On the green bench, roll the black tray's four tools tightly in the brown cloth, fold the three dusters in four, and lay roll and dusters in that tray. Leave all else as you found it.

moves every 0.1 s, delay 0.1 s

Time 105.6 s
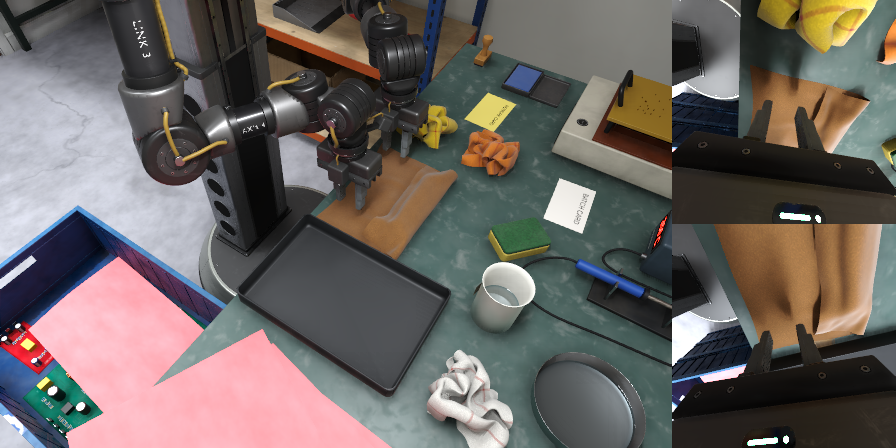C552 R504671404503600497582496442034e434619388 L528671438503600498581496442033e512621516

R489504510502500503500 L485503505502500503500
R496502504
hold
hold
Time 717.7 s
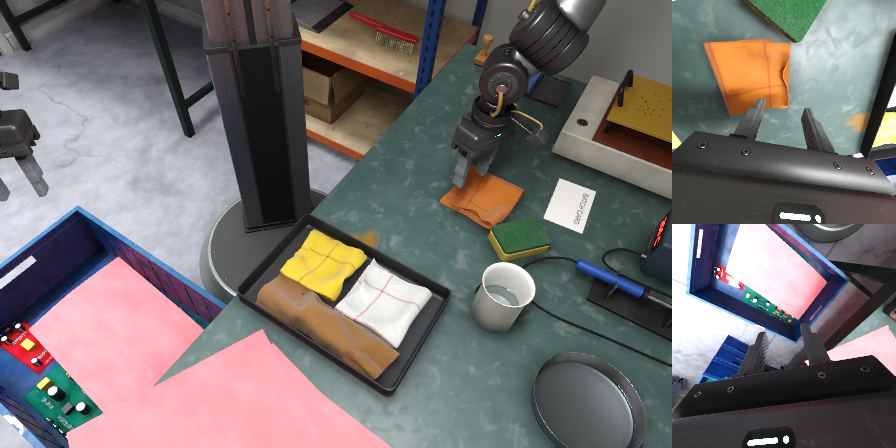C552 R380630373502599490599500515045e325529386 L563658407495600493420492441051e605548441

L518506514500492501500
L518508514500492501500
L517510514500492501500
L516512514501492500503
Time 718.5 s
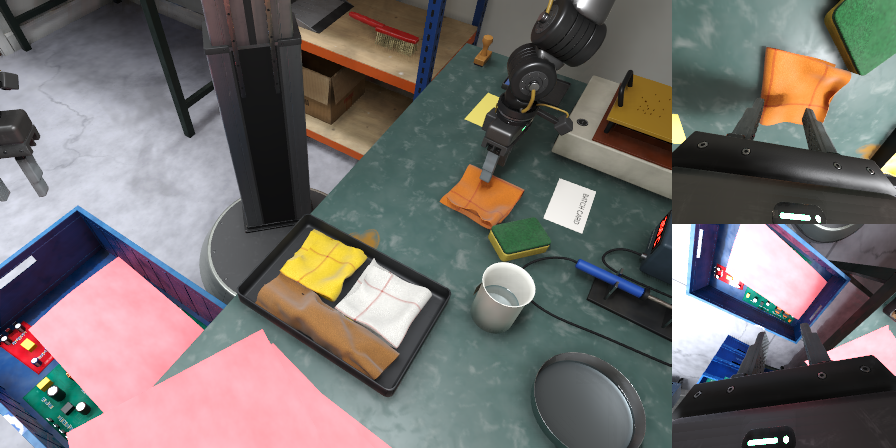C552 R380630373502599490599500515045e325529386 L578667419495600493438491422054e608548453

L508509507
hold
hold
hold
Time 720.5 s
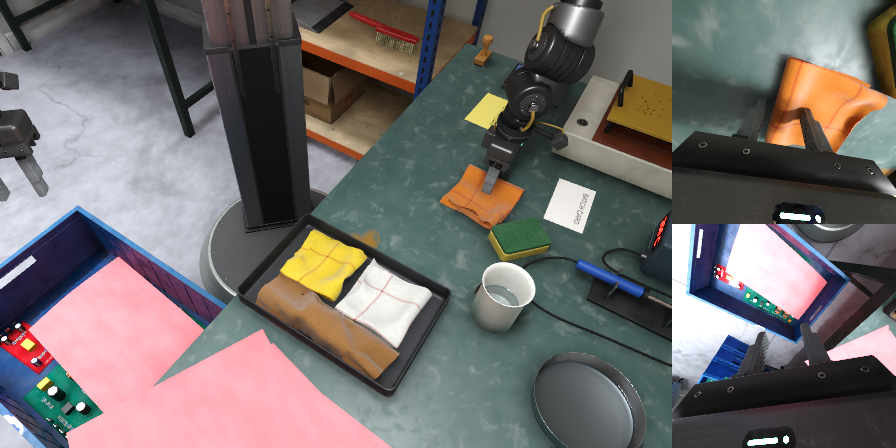C552 R380630373502599490599500515045e325529386 L581679421495600493443491419048e604555452

L498501496
L497501495498500501495
hold
L498501497498500501496
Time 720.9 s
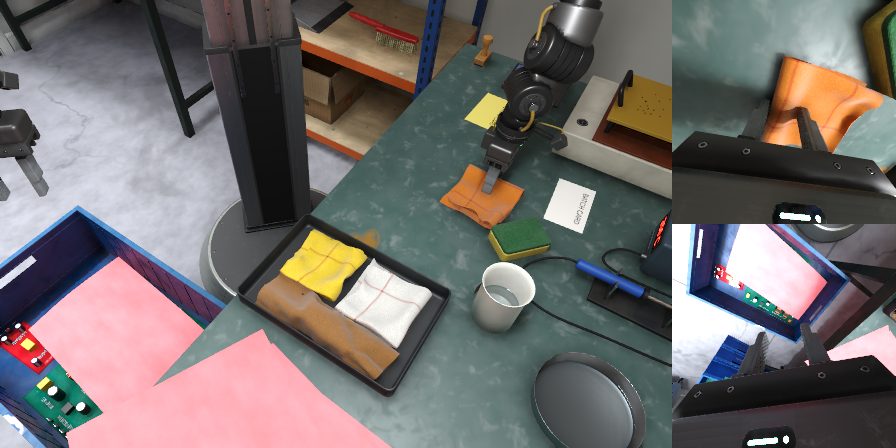C552 R380630373502599490599500515045e325529386 L580679420494599491443489419040e604555452

L497501496498500502500
L497501497498500502495
L497501496497500502500
L499501498497500502496
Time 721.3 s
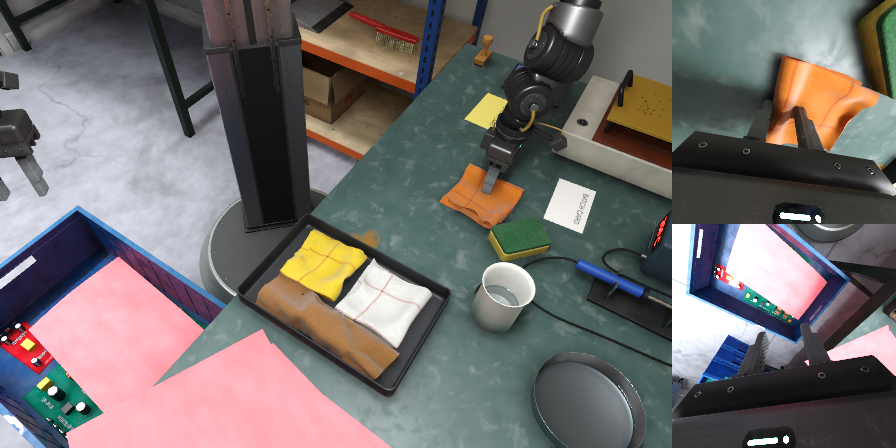C552 R380630373502599490599500515045e325529386 L579679419492599489443487419032e604555452

L498501497497500502500
L499501498497500502495
L498502497497500502500
L499501497497500502496
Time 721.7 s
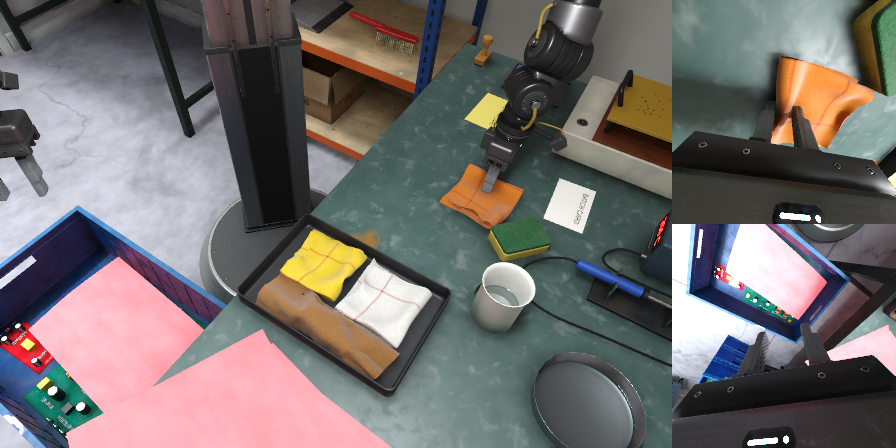C552 R380630373502599489599500515045e325529386 L579679419490598485443482420024e604555454

L498501497
L498501497499500501495
L498501496
L499501497499500500493
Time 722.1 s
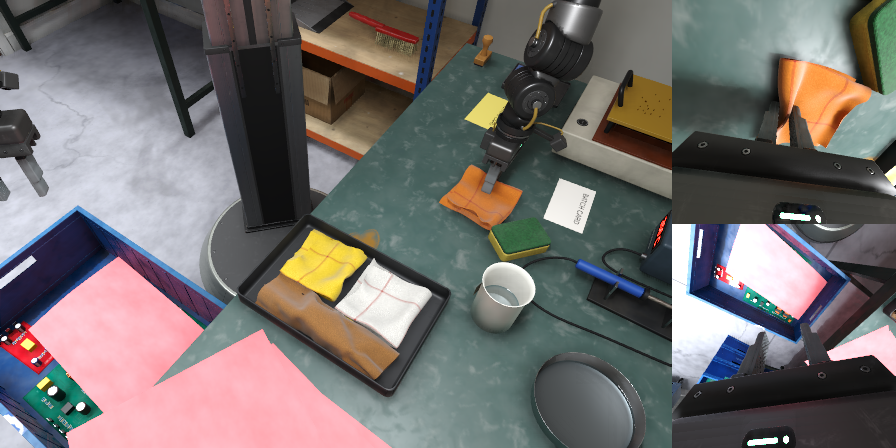C552 R380630373502599490599500515045e325529386 L578679418488598484443480420016e604556454

L498500496
L499500498
hold
hold
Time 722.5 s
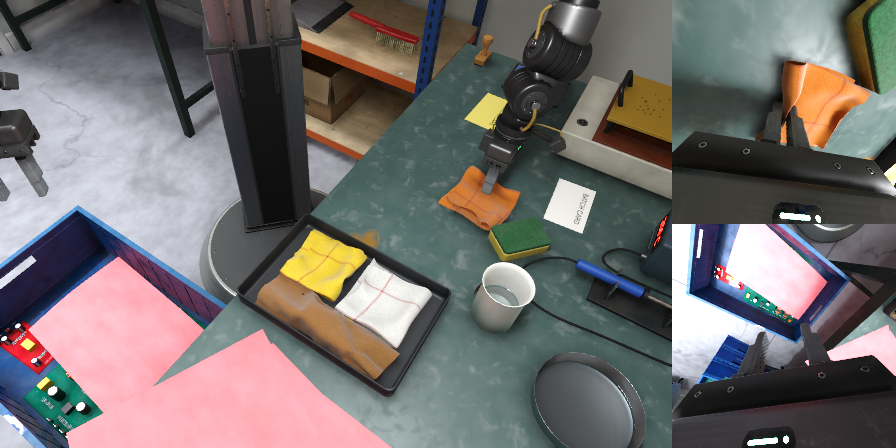C552 R380630373502599490599500515045e325529386 L578679417488598483443479420008e604556454

L500500500500500500497
hold
hold
hold
L500500500500500500497
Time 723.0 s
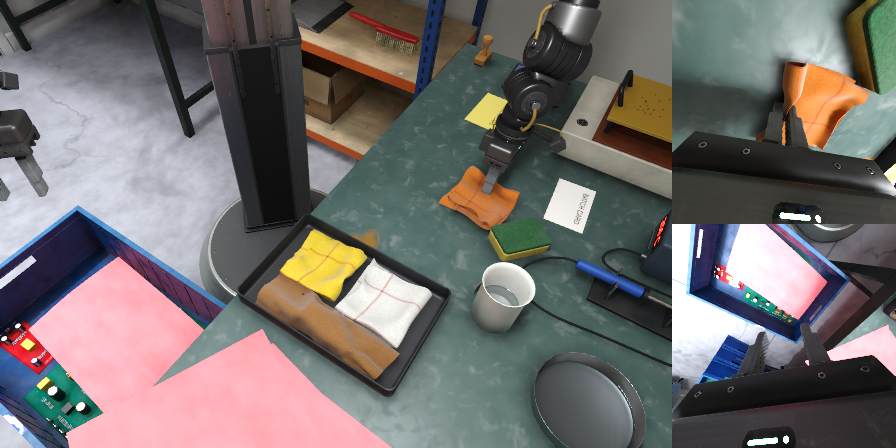C552 R380630373502599490599500515045e325529386 L578679417488598483443479420006e604556454

hold
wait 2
L499497499
L499494499501500500500
L499492499
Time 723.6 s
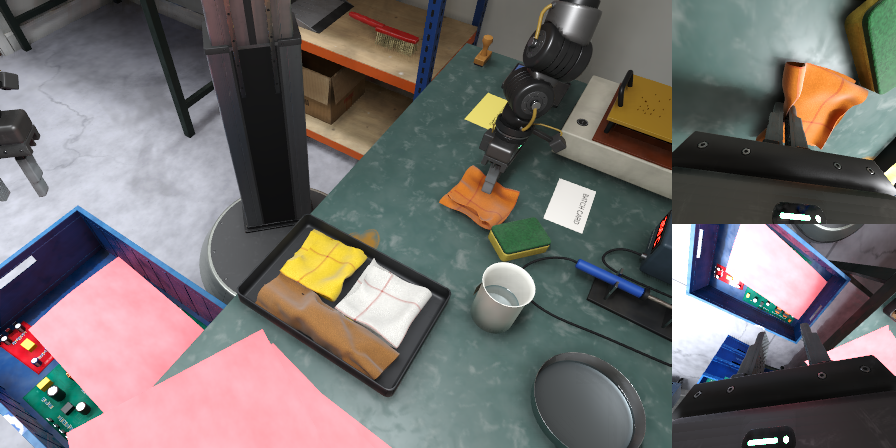C552 R380630373502599490599500515045e325529386 L578678417489598483443480420005e604555454

L499491500501500499500
L499491500501500499500
L499491500e504492497
L499491500501500500500
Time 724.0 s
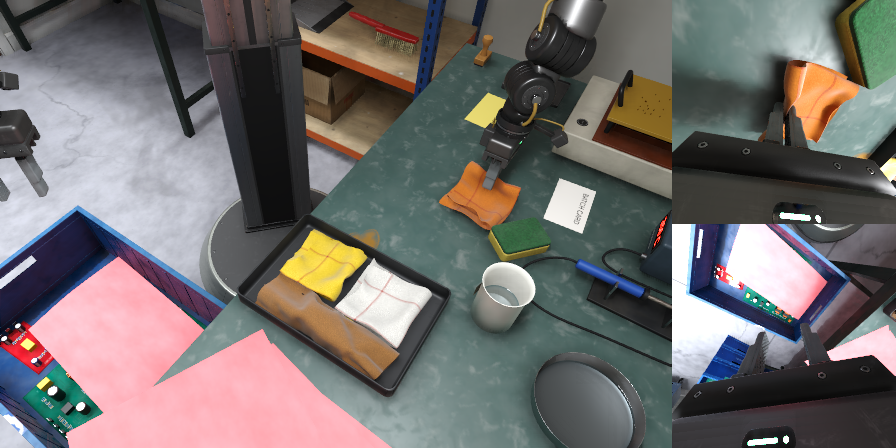C552 R380630373502599490599500515045e325529386 L577674416490598485443481420005e606552454

L499490499501500499500
L498490499
L498490499501500500500
L497489499502500500500
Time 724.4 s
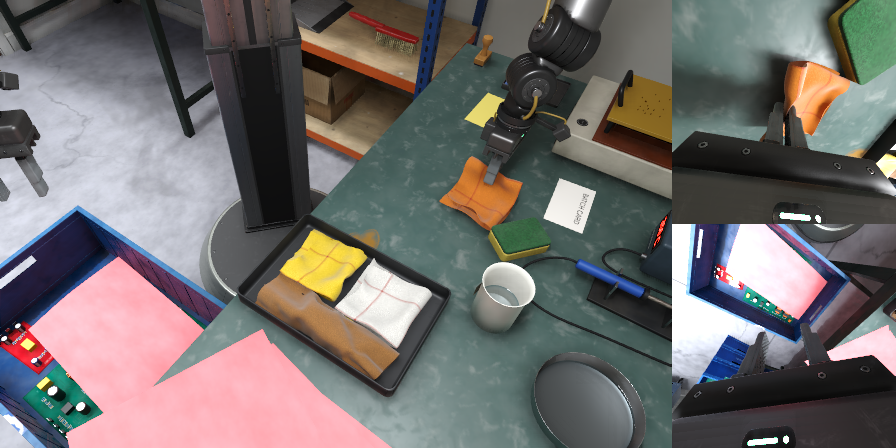C552 R380630373502599490599500515045e325529386 L577670416490598485443483420005e607550453

L497489499
L497488498501500499500
L497488499
L496488499501500499500
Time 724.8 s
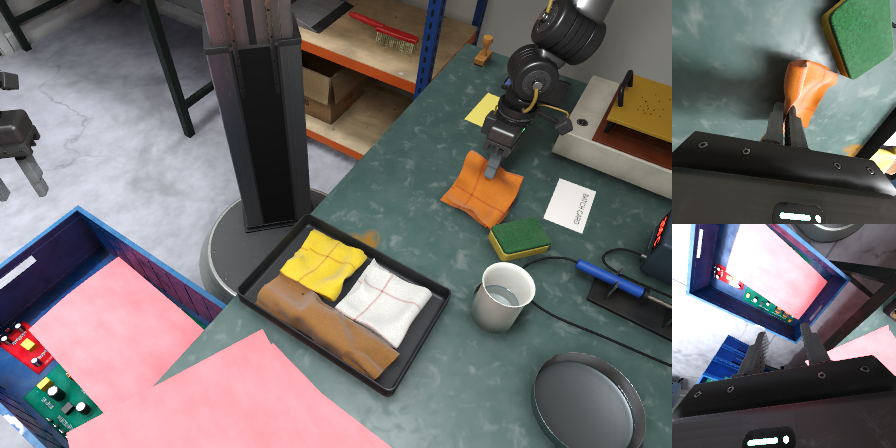C552 R380630373502599490599500515045e325529386 L575665415491599487443485419005e609547453

L496489499
L498493499
hold
hold
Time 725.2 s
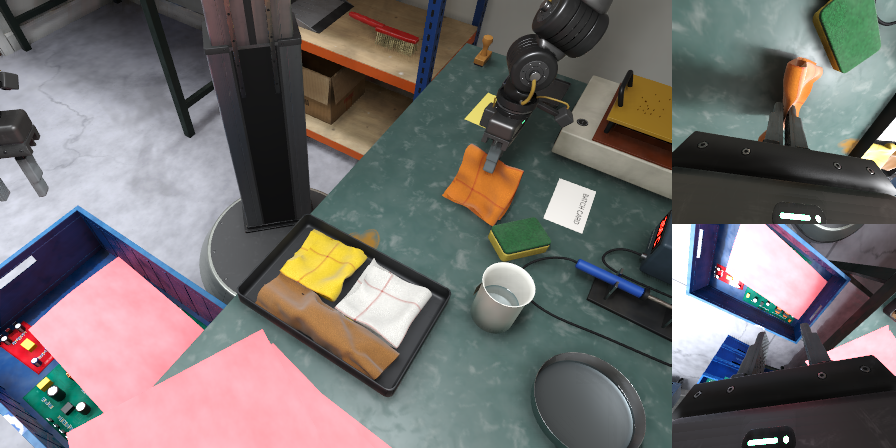C552 R380630373502599490599500515045e325529386 L574661415492599488443486419005e610545453

hold
L500500500
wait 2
L498493500501502500500
L496486500501503499500
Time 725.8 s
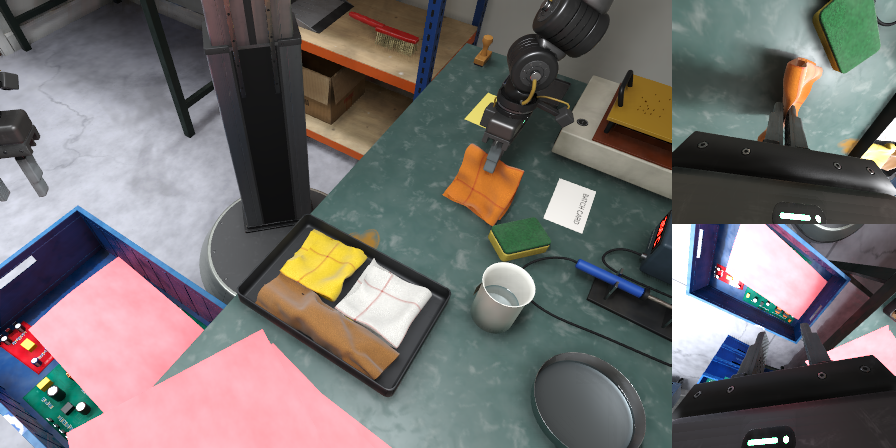C552 R380630373502599490599500515045e325529386 L574660415492599489442486420005e610545453

L495484499501503499500
L493485498501504499500
L493486498501504499500
L492486497501503499500
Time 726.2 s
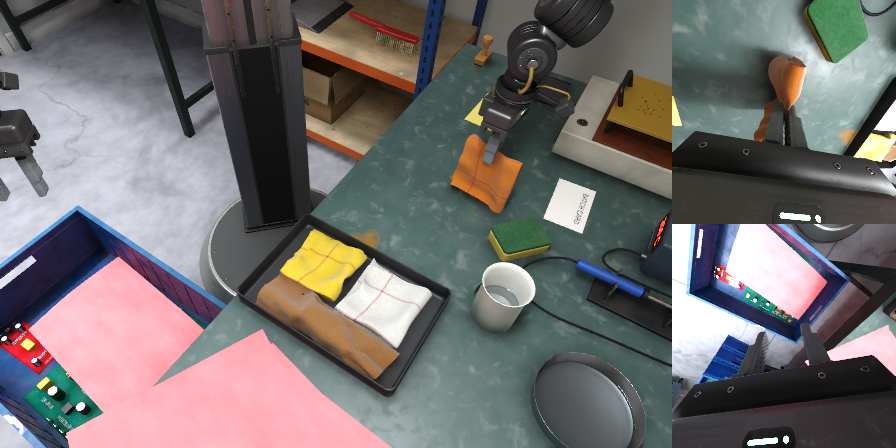C552 R380630373502599490599500515045e325529386 L571653414493599490438488423005e611542452

L491488497501503499500
L490489496501504499500
L489490495501507499500
L488490494501510499500
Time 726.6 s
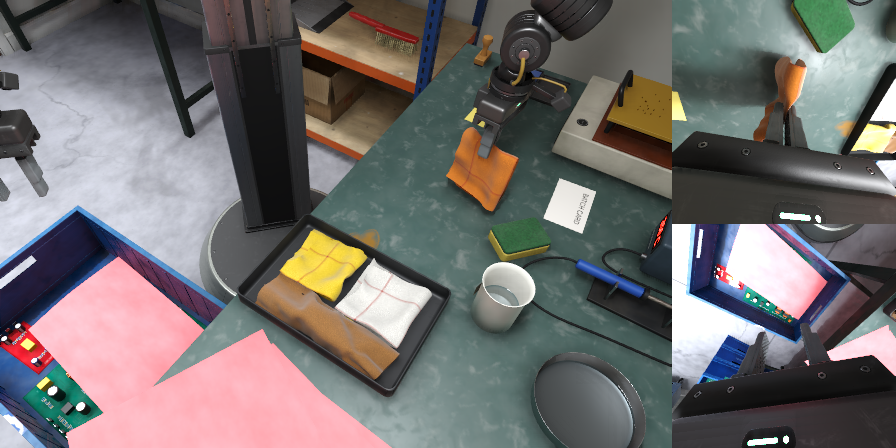C552 R380630373502599490599500515045e325529386 L567648413494599492432490427005e611541449

L487490493501511499500
L485491492501511500500
L483491490501512500500
L482492489501512499500
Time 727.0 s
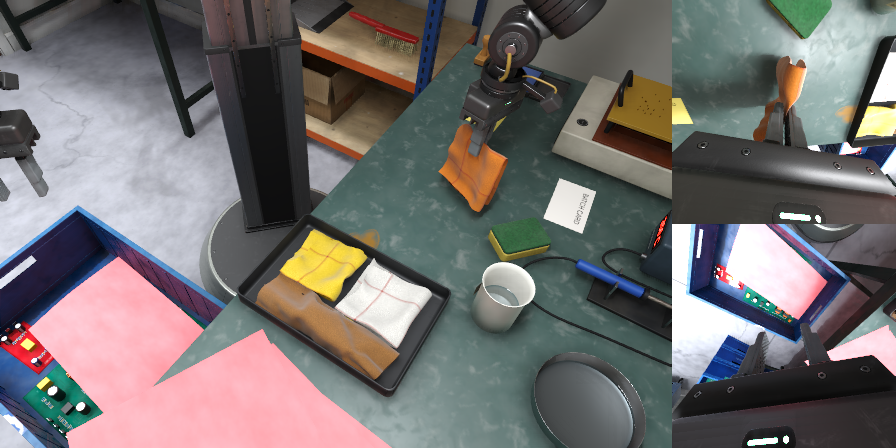C552 R380630373502599490599500515045e325529386 L561644409494600494421491439005e609541443

L481492488500511499500
L481493487501511499500e491501475
L481493486501511499500e489501473
L480495487501511500500e488501474
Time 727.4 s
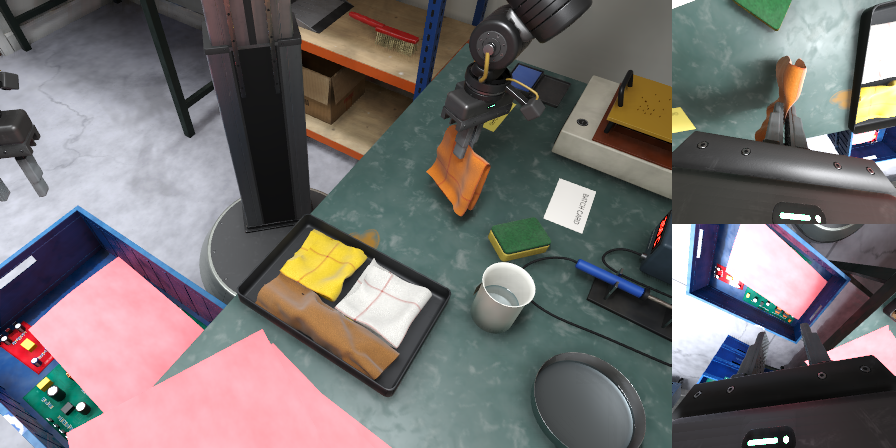C552 R380630373502599490599500515045e325529386 L552641404494600496412493453005e604542433

L480496487501512500500e486503475
L480497486501512499500
L480498486500512500500
L479499486500513500500
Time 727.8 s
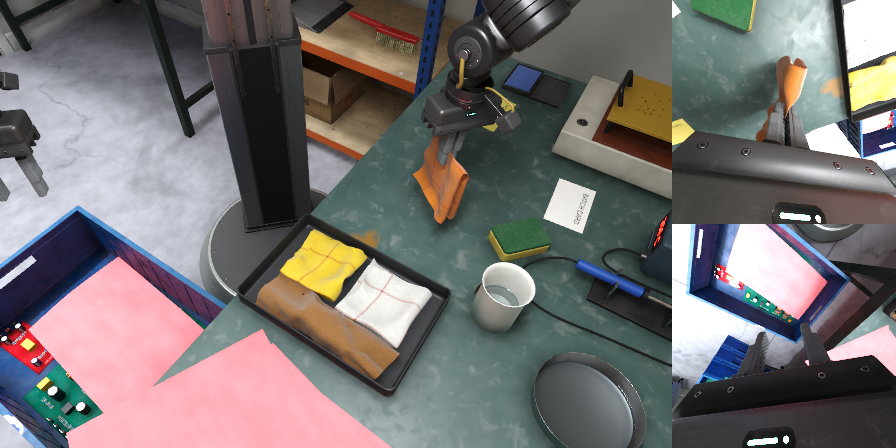C552 R380630373502599490599500515045e325529386 L545640399494600498406494467005e600543425

L478500485500513500500
L478500484500513500500
L477499483500513501500
L476499483500514501500
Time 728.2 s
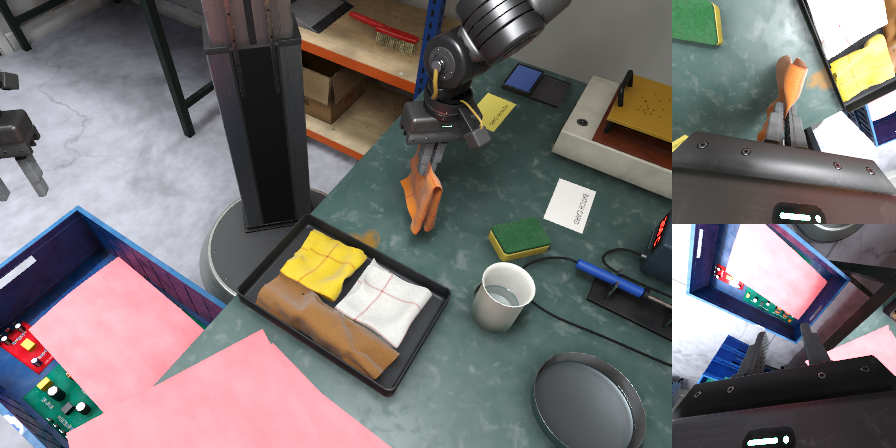C552 R380630373502599490599500515045e325529386 L535640392493600499401493486005e592545416

L476499483500514501500
L476500482500513500500
L477500482500513500500
L477499483500513501500
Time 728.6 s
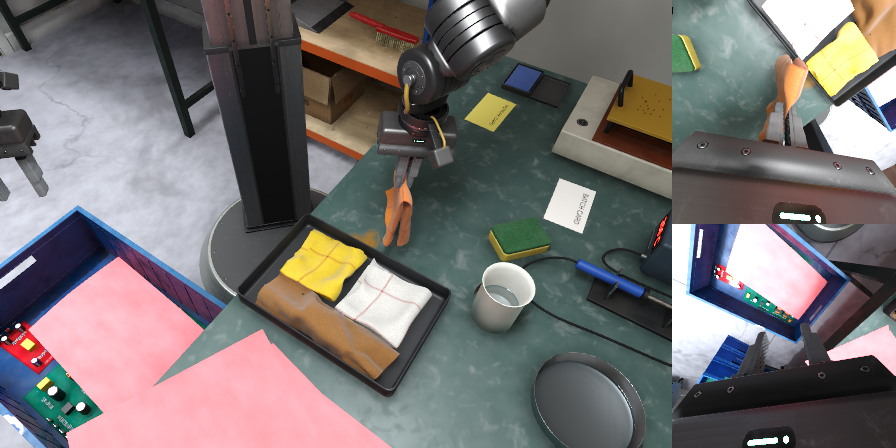C552 R380630373502599490599500515045e325529386 L524640384493600501401493508005e581546404

L478499483500513501500
L480500484500513500500
L481500485500514500500
L482499486500513501500
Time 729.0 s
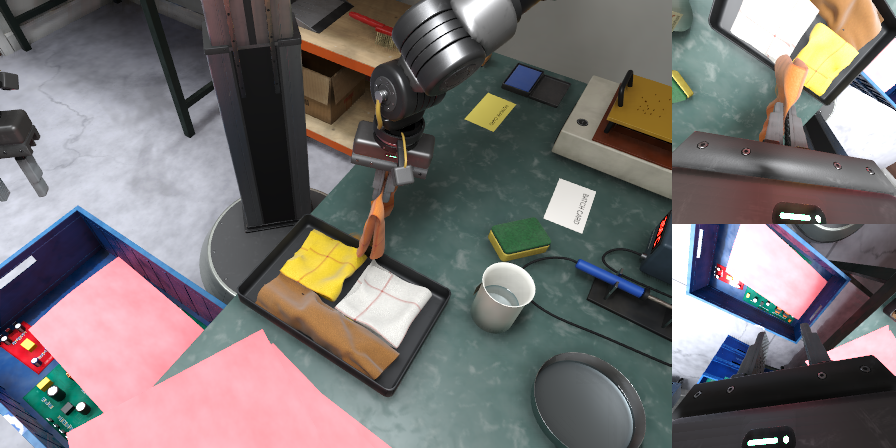C552 R380630373502599490599500515045e325529386 L515640377492600503404492528005e571546397

L484500487500510501500
L485501488500508501500
L486501488500508501500
L487502488500507501500
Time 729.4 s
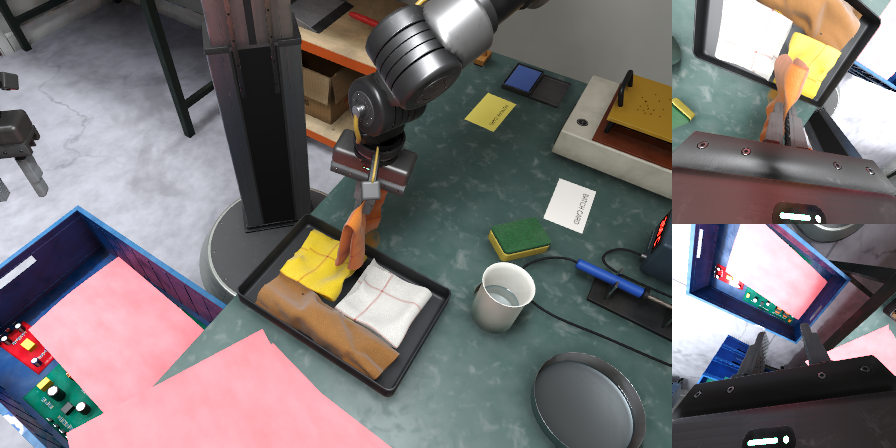C552 R380630373502599490599500515045e325529386 L509640372492600504409490539005e565546393

L487503489500507501500
L487504489500507501500
L488504490500507501500
L490504491500507501500
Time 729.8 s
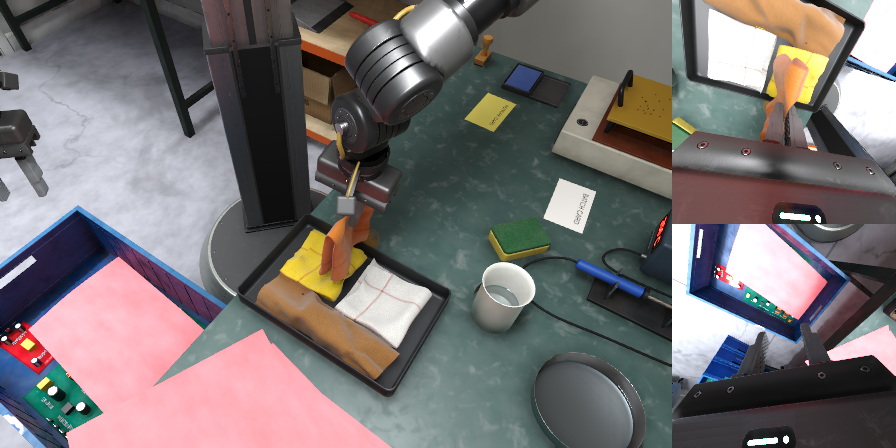C552 R380630373502599490599500515045e325529386 L503642368491599506413489549005e558546390

L490505491500507501500
L491505492500506500500
L494503495500504500500
hold
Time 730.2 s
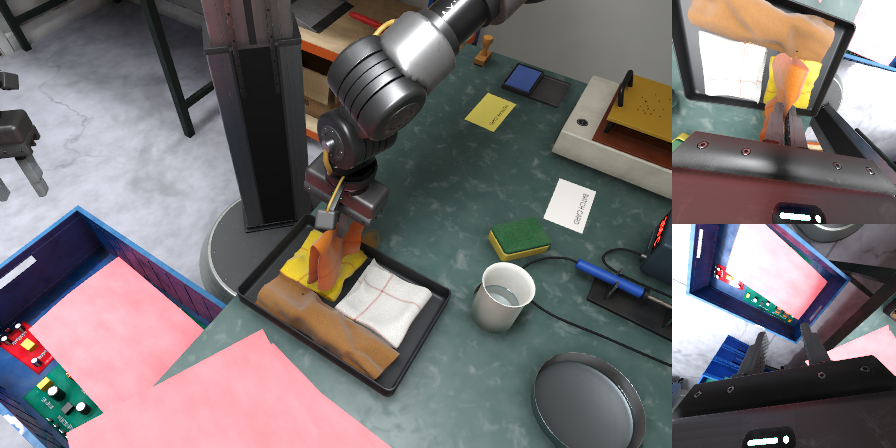C552 R380630373502599490599500515045e325529386 L499644364491599507419488557005e551546387

hold
hold
hold
hold
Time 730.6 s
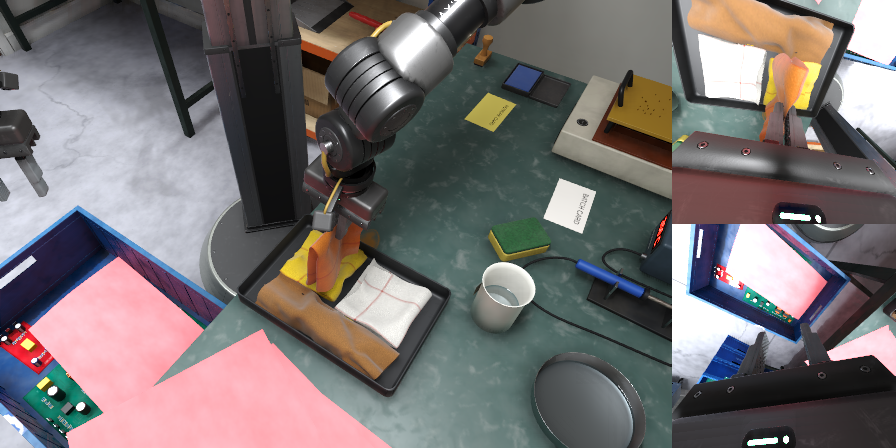C552 R380630373502599490599500515045e325529386 L499644364490599507419488557005e551546387

hold
hold
L501504500
L502509499500500501500
